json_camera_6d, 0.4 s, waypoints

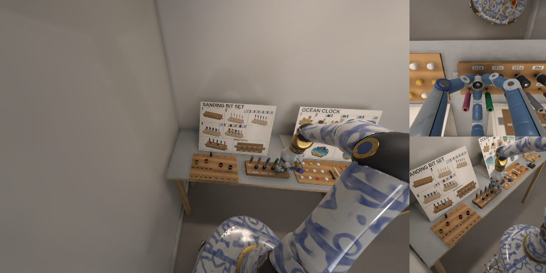R 408 164 715, 0 71 70, -81 -41 42, 17, tips 0 -16 147, 14 9 146, -16 8 146. Base. Camera 1541, 0 -69 -72
{"arm": {"position": [0.408, 0.164, 0.715], "rotation": [-0.581, 0.572, -0.579, -0.814, -0.406, 0.416], "gripper": 0.017, "thumb": [0.000, -0.016, 0.147], "index": [0.014, 0.009, 0.146], "middle": [-0.016, 0.008, 0.146]}, "base": [0.000, 0.000, 0.000]}

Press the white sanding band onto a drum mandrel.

{"arm": {"position": [0.409, 0.169, 0.721], "rotation": [-0.581, 0.573, -0.578, -0.814, -0.406, 0.416], "gripper": 0.002, "thumb": [0.000, -0.010, 0.144], "index": [0.008, 0.005, 0.144], "middle": [-0.009, 0.005, 0.144]}, "base": [0.000, 0.000, 0.000]}
